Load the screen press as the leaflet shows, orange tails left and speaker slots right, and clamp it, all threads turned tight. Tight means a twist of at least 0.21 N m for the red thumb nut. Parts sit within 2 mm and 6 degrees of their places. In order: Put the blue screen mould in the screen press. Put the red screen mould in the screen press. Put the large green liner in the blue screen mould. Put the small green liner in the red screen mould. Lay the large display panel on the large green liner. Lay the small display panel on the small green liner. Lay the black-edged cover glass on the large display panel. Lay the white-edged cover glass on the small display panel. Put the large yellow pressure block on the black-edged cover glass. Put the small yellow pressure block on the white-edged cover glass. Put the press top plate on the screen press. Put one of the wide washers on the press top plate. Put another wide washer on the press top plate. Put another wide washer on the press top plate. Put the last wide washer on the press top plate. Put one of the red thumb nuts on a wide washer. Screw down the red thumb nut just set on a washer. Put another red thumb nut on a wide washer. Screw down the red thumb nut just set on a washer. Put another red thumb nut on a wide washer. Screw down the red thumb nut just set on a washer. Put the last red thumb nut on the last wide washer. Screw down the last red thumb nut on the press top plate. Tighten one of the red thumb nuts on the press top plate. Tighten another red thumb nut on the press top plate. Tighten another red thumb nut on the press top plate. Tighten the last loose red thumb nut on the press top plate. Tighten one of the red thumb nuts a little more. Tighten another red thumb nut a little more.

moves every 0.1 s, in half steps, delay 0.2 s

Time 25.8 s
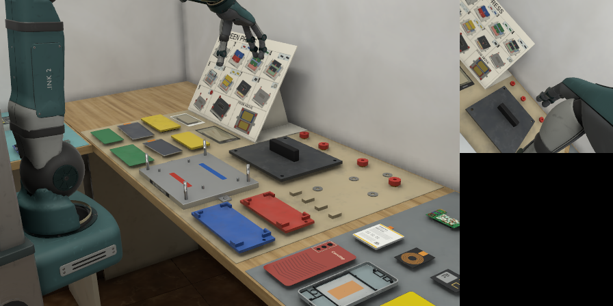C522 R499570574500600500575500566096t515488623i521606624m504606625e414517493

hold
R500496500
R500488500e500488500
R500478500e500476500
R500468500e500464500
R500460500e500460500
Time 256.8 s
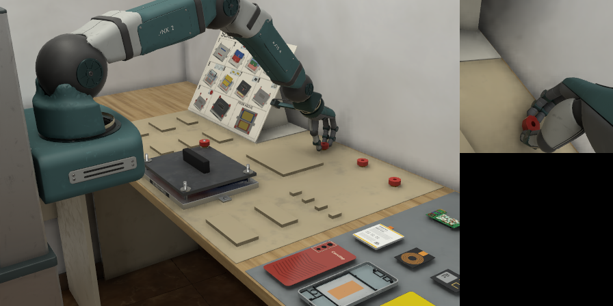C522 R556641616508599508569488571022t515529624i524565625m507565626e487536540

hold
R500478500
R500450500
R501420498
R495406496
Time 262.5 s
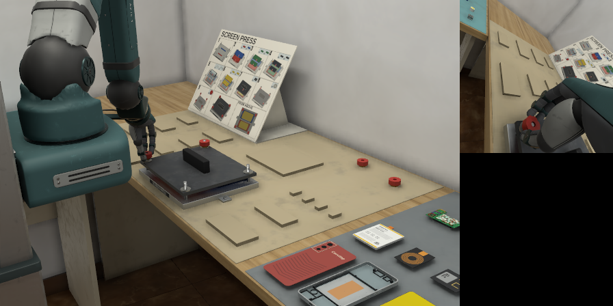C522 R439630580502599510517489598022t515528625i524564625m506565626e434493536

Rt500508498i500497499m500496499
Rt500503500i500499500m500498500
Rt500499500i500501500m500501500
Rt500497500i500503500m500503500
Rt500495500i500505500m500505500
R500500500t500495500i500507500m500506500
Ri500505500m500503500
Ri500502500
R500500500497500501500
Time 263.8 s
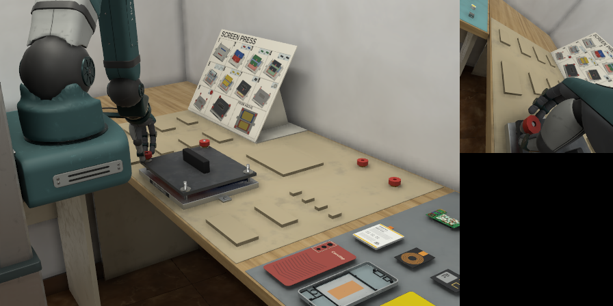C522 R439630580501600505518495598035t515522625i524571625m506571626e434492536

R513500481498504499500
R565500486500518500500m500497499
R560500510499516502500m500494498
R522500534500504500500
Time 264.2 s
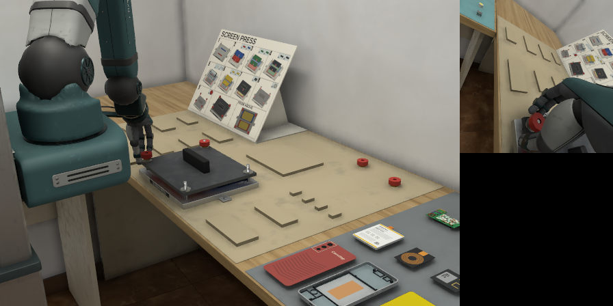C522 R439630578501600502518498598038t515522625i524573626m507575627e434491535

R467500537501490498500m500500499
R433500520500480500500m500501500
R442498489500486500500t503503500
R477500464t504505500
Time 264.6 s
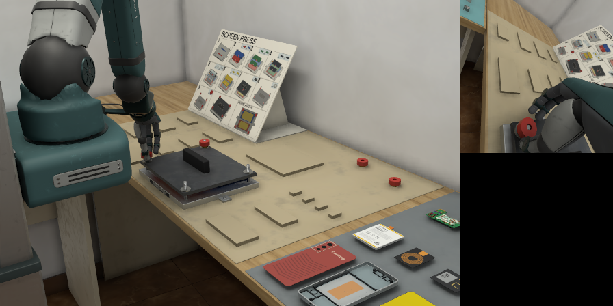C522 R439631583500600501517499599039t511518625i524571626m507571625e435492535

R533500463502510501500t501502500
R576500479502522501500
R563502508m499495499
R521500536
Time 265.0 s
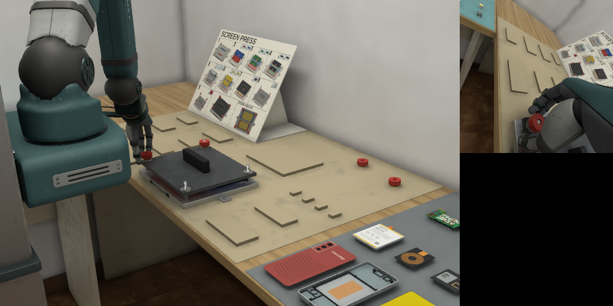C522 R439630578501600502518498598037t516522625i524573626m507576626e433491535

R467500537498490499500
R433500520498480499500
R442500489501484498500
R477500464502496501500t504505499
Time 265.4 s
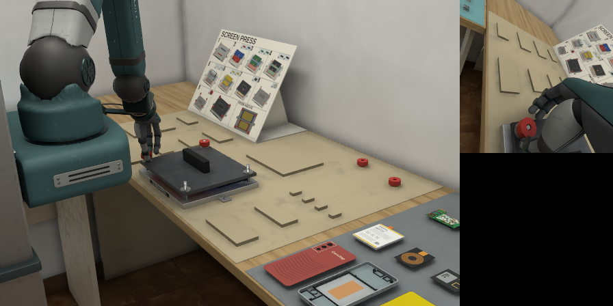C522 R439631583500600501517499599039t511518625i524571626m506571625e435492535

R534500461502512501500t501502500
R574500478500522500500
R560502510499516502500
R521500536500504500500t500499500
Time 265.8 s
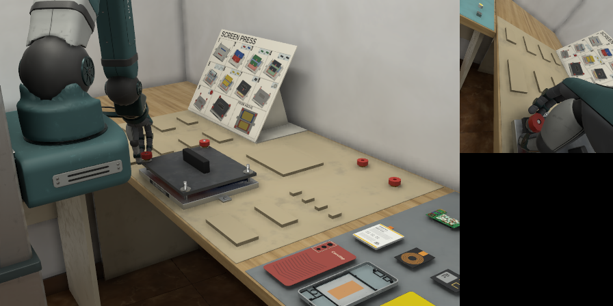C522 R439631578501600502518498598037t516523624i525574626m507575626e433491535

R468500535500488500500
R434500518498480499500
R442500489500486500500
R476500466t503505499
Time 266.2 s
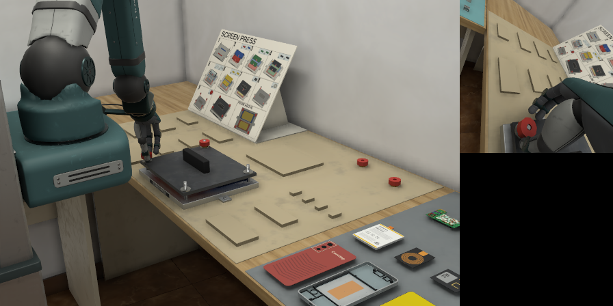C522 R439631583500600501517499599038t511518625i524571626m506571625e435492536

R534500461502510501500t501502500
R576500479500522500500t500501500
R561502508
R522500534500504500500
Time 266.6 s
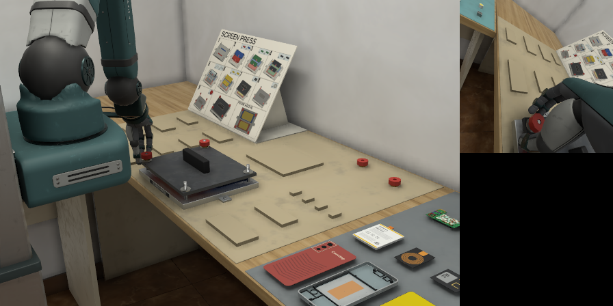C522 R439631578501600502518498598037t515522624i524573626m507575626e433492535

R467498537500490500500
R433500520500480500500
R442500489500484500500
R477502464500496500500t504505500
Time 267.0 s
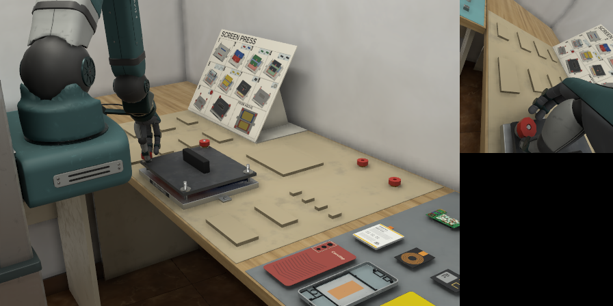C522 R439631583500600501517499599039t511518625i524571626m506571625e435492536

R533500463502512501500t501502500
R574500478502522501500
R561500508t500499500
R521500536
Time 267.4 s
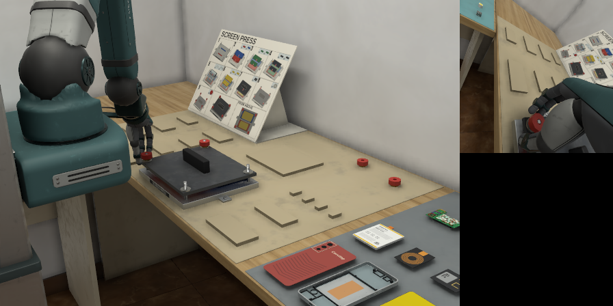C522 R439631578500600502518498598037t515523625i524573626m507575626e433492535

R467500537500490500500
R433500520498480499500
R442500489500484500500t504503500
R477500464502496501500t504506499
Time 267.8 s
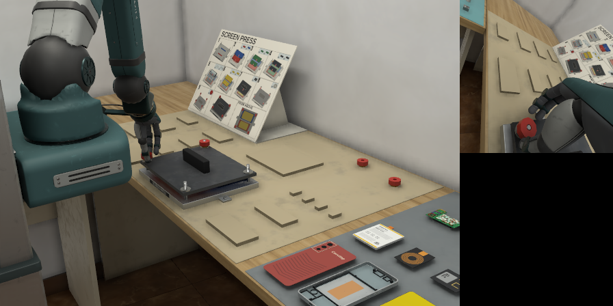C522 R439631583500600501517499599039t511518625i524571626m506571625e435493536

R534500461502512501500t501502500
R576500475500522500500
R561502484497516501500
Rt499500500
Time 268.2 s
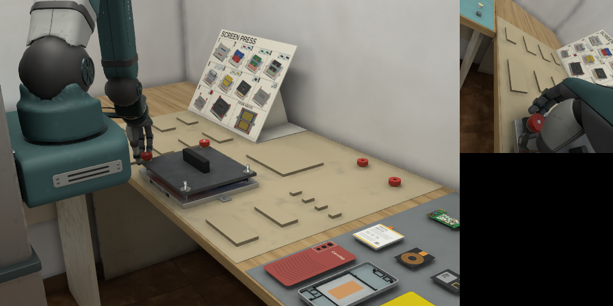C522 R439631578500600502518498598037t516523624i524574626m507575626e433492535

R508498496500502500500i499495499
hold
R503500503
R502500524500498500500i500499500
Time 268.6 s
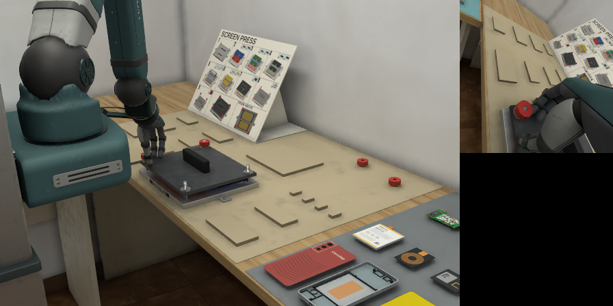C522 R444631576500600501524499597034t515523625i524571625m506571625e438492534

R495500543500496500500i500501500
R460500539500486500500
R429500519500480500500
R438498488502486501500t504502500
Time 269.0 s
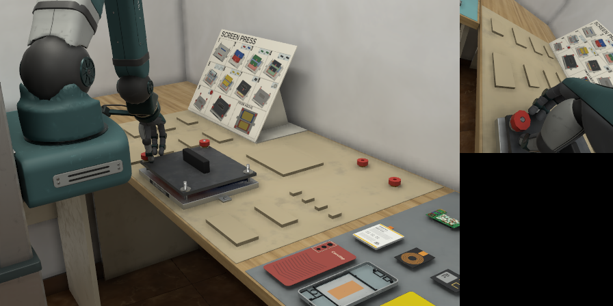C522 R443631582500600501521499598034t515522625i524570625m506571625e437492535

R475500465t505505499
R533502463500510500500
R574500478500522500500t500501500
R561500508t500499500
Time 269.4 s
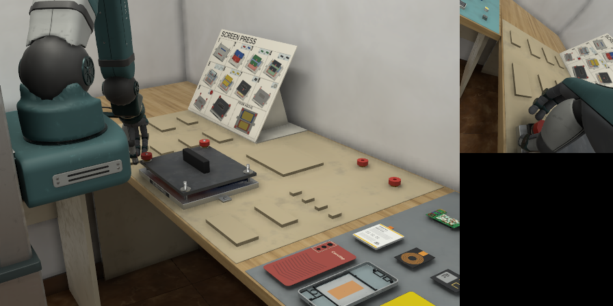C522 R435631579501600502514498599035t515522624i524571625m507572625e432492536

R522500534500504500500
R468500535500490500500
R433500520498480499500
R442500489500484500500t503503500
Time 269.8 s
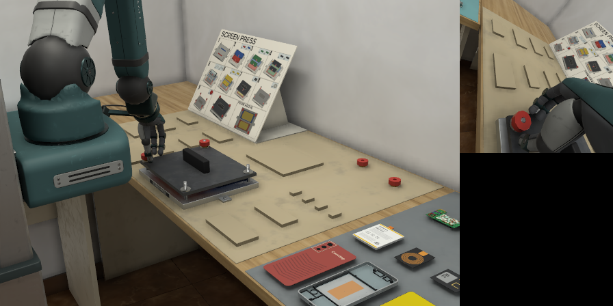C522 R443631582500600502521498598035t515522624i524571625m506571625e437492535

R476500466502496501500t503505500
R534500461502512501500
R574500478500522500500
R561500508497516501500
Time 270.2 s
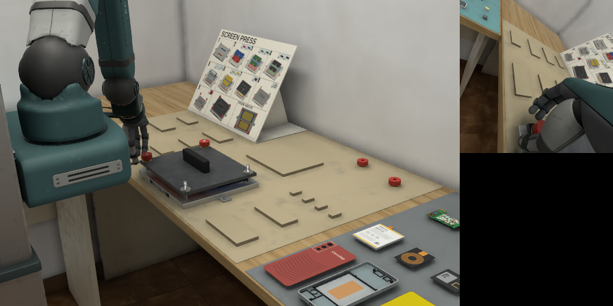C522 R435631579501600502514498599035t515522624i524571625m507572625e432492536

R522500534498504499500t500499500
R467500537500488500500
R431500519500480500500
R442498489500486500500t503503500
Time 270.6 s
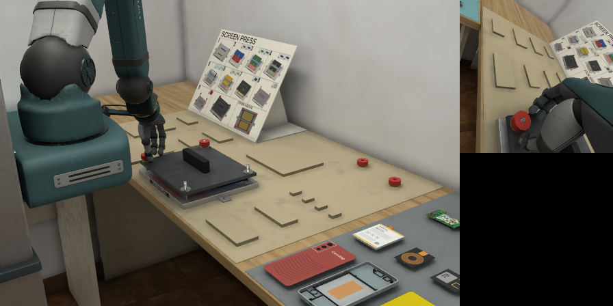C522 R443631582500600501521499598034t515522624i524571625m506571625e437492535

R477500464t503505500
R534500461502510501500
R576500479502522501500
R560502510
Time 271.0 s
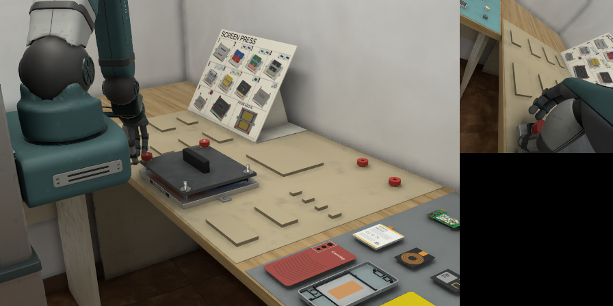C522 R435631579501600501514498599035t515522624i524571625m507573625e432492536

R522500534
R468498535500490500500t500499500
R433500520500480500500
R442500489500484500500t503502500
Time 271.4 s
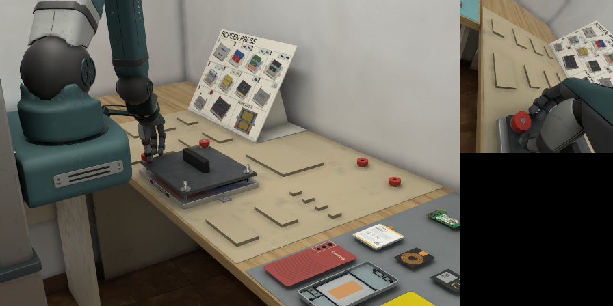C522 R443631582500600502521498598034t515522624i524571625m506571625e437492535

R477500464500496500500t503505499
R533500463500512500500t501502500
R576500479500522500500
R561500508500516500500
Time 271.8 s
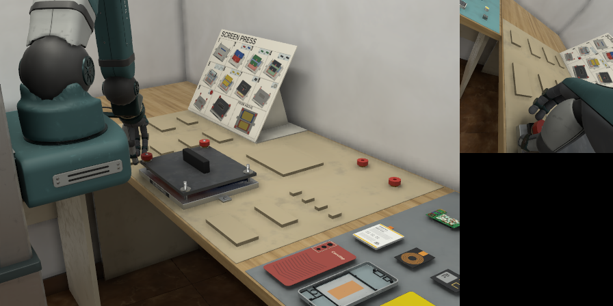C522 R435631579500600502514498599035t515522624i524571625m507573625e432492536

R522500534500502500500
R467500537500488500500
R433500520500482500500
R442498489500486500500
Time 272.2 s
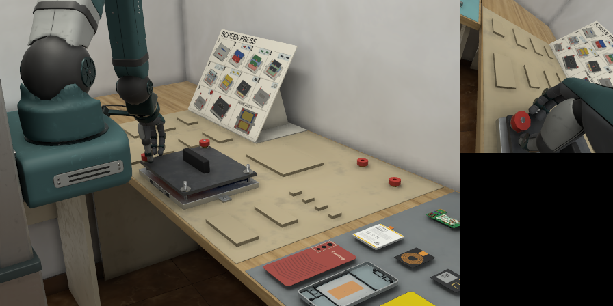C522 R443631582500600502521498598034t515522624i524571625m506571625e437492535

R476500466
R533502463500510500500
R574500478502522501500
R561500508
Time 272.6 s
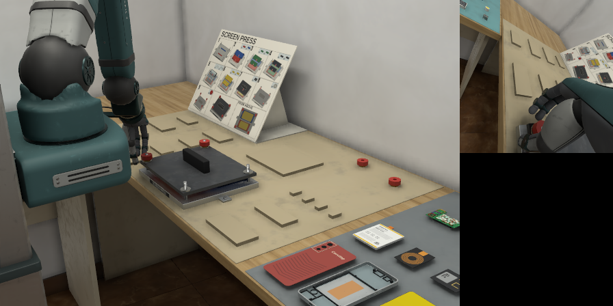C522 R435631579501600501514498599035t515522625i524571625m507572625e432492536

R522500534
R470500536498490499500
R437500521498482499500
R467498498500492500500
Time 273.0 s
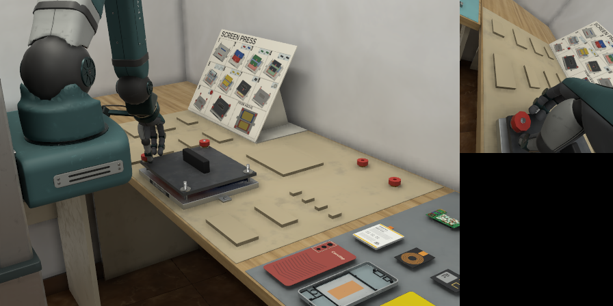C522 R443631582500600502521498598035t514522625i524571625m506571625e437492535

R511498481502504501500t505506499
R522500480502506501500t501502499
Rt500501500
Rt499499500
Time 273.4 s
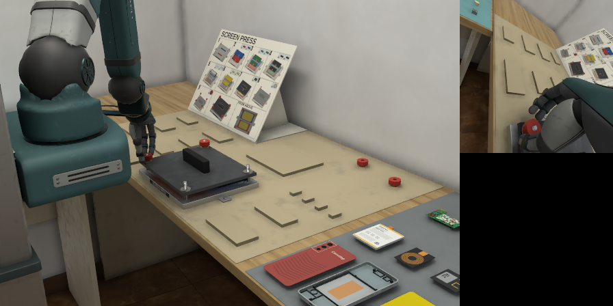C522 R439631581500600502517498598034t516523624i524571625m506571625e434492536

hold
R503496499t500499500i500501500m500501500
R503478499
R509462503500502500500
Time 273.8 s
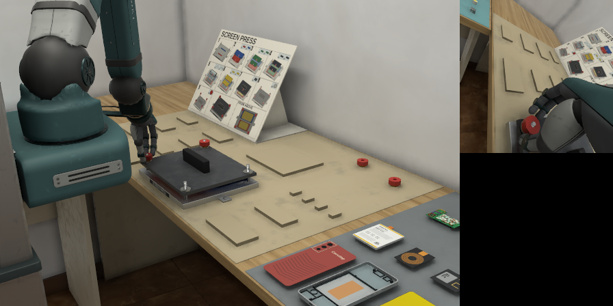C522 R439631581501600502518498598034t515522624i524571625m506571625e435492536

R539462516503510499500
R570474530504516500500
R588486539507520498500
R595496537507520498500
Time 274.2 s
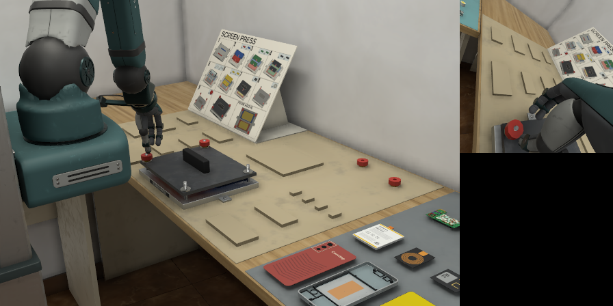C522 R445624583501600503522497597035t515522624i524572625m506572625e435488530

R599500537508520496500
R603500534506518496500
R603500527505518498500
R602500523505518498500
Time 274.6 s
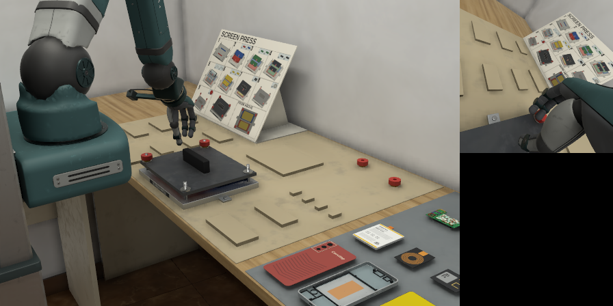C522 R465623592503600508537492593035t515522624i524572625m506572625e444490531

R606498518503518497500
R608500514503518499500
R606500507503518499500
R607500504501516498500
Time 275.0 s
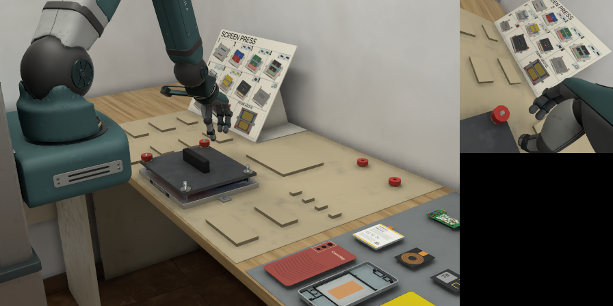C522 R487623597505599510549489587035t515522624i524572625m506572625e453494531

R607500499501516498500
R606498497501516498500
R606500490500516500500
R607500487500516500500
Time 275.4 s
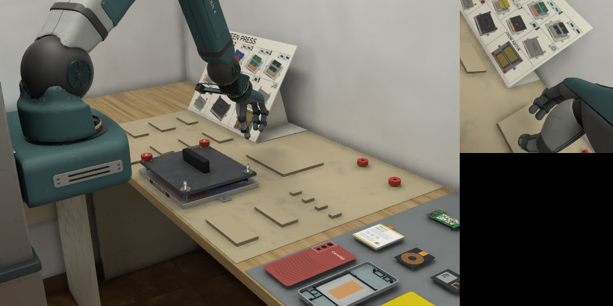C522 R510623598507599509560489579035t515522624i524572625m506572625e463499530

R607498482501516498500
R604498479501516498500
R603500474501516498500
R602500472501516498500
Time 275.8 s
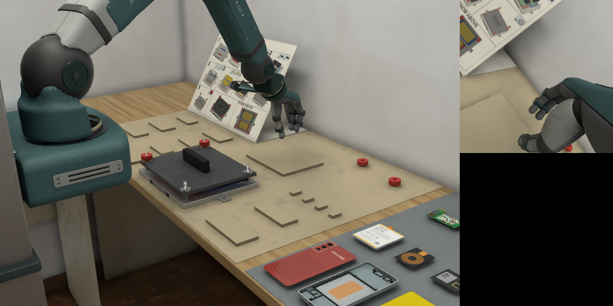C522 R533623595508599508569489572035t515522624i524572625m506572625e472505528

R602500467500516500500
R600500467500514500500
R600500467501514498500
R595504469501512498500
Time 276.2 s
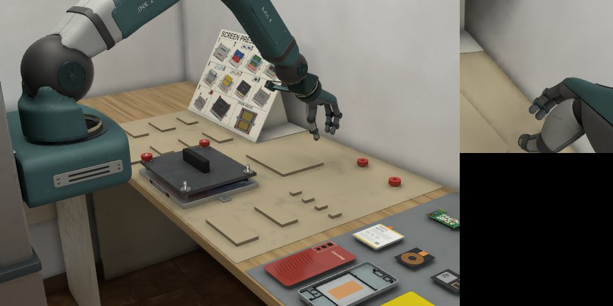C522 R555623589508599507577489563035t515522624i524572625m506572625e481511525

R573522476501510498500
R547538483501506498500
R522540491
R506530496
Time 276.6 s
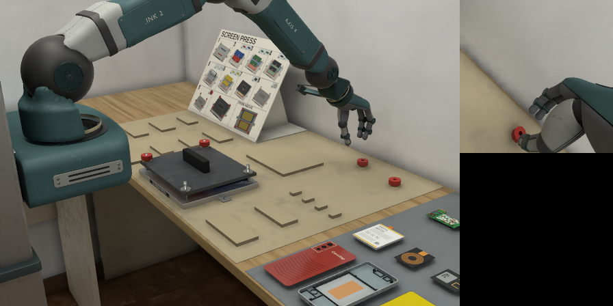C522 R572626584509599507582489556035t515522624i524572625m506572625e489521522

R501516498
hold
hold
hold
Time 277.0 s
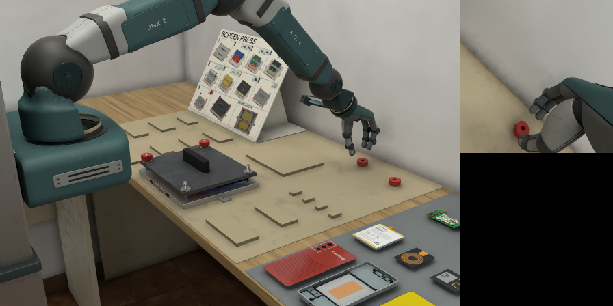C522 R574632583510599507582488556035t515522624i524572625m506572625e491527522

R506512502
R513524505500502500500
R514532503
R508532501
R502528501
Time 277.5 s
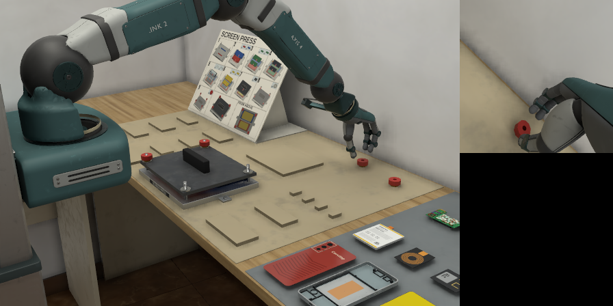C522 R576634583510599507582488555035t515522624i524572625m506572625e492530523

R500520500
R500512500
hold
Rt500504500i500496500m500495500
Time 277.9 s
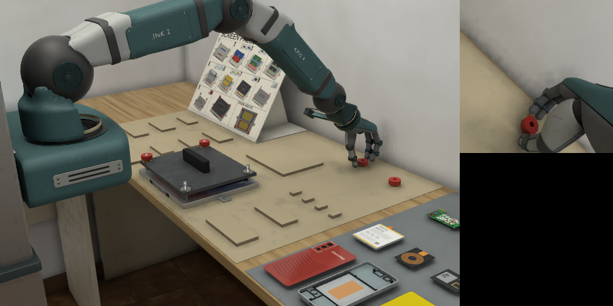C522 R577641584510599507582488555035t515522624i524572625m506572625e493536523

hold
Rt500504500i500496500m500495500
Rt500504500i500496500m500495500
Ri500496500m500495500
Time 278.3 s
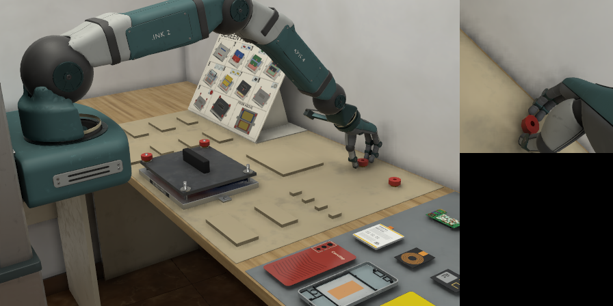C522 R577641584510599507582488555030t515524624i524569625m506568625e493536523

Rt500504500i500496500m500495500
Rt500499500i500496500m500501500
Rt500502500i500501500m500499500
Rt500506499i500499500m500497499
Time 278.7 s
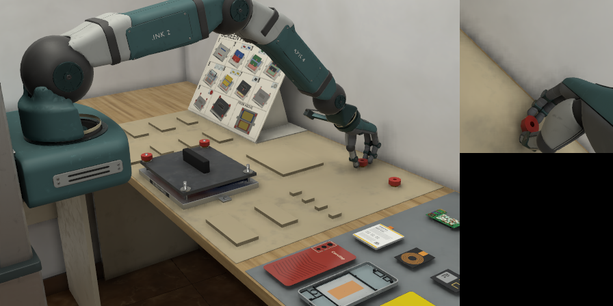C522 R577641584510599507582488555024t515526624i524565625m507564626e493536523

Rt500510498i499497499m500495498
Rt501511498i499495499m500495498
Ri499494499m500494498
Rt501511497
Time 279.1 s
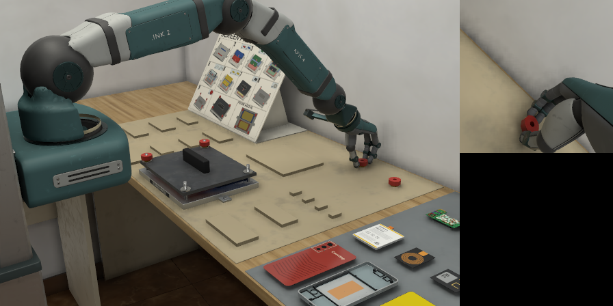C522 R577641584510599507582488555023t515527624i524565625m507564625e493536523

hold
Rm499494498
R500498500
R500478500
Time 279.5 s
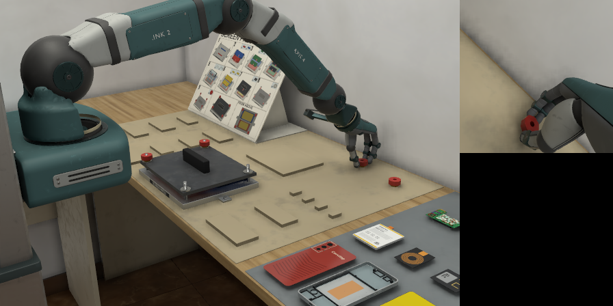C522 R577641584510599507582488555022t515527624i524564626m507563625e493536523

R502454501
R500424500
R494408498
R468420488500498500500
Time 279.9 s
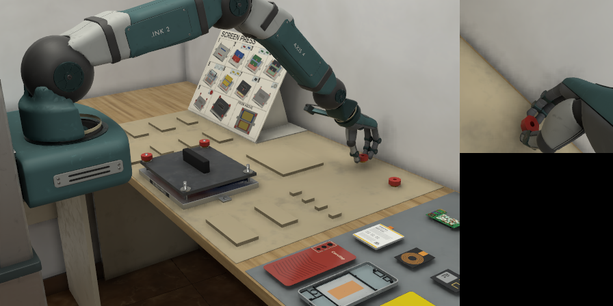C522 R577636584510599507582488555022t515527624i524564626m506563625e493532523

R436446476
R414474468499496502500
R402492466499496502500
R400500465499494502500
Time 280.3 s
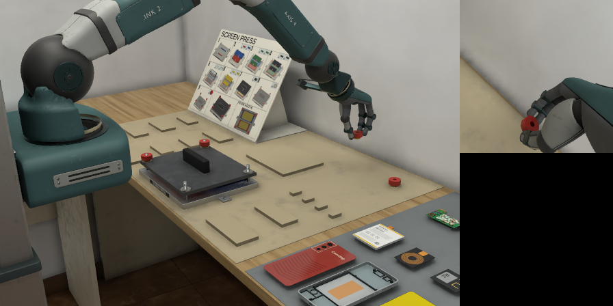C522 R570620581511599507582487556021t515527624i524564626m506563625e487515520

R398502464499494502500
R396502464499494502500
R398502464499494502500
R397502466499492502500
